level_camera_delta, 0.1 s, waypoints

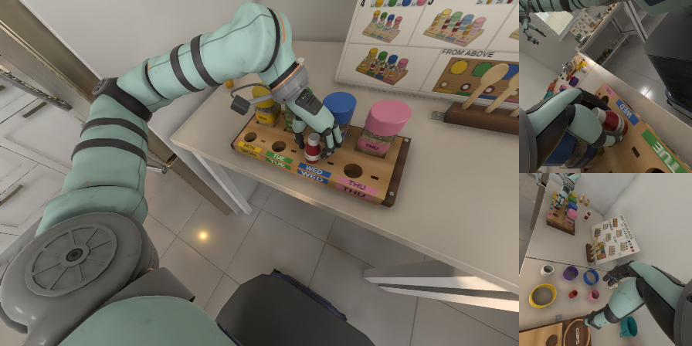R 600 59 -68, 0 100 0, -28 0 96, 64, tips 12 1 105, 18 78 105, 4 78 105. L 51 287 222, 1 100 -2, -83 2 56, 35, tips 13 -15 105, 18 -63 106, 3 -61 106. Base. Head 33 40. Camera 1150, -17 84 52, 98 20 0

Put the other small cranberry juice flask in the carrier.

R499500500500500500501t500500500i500500500m499501500 L500500500500500500506t500503500i500497499m500497500 B500500500 E498500
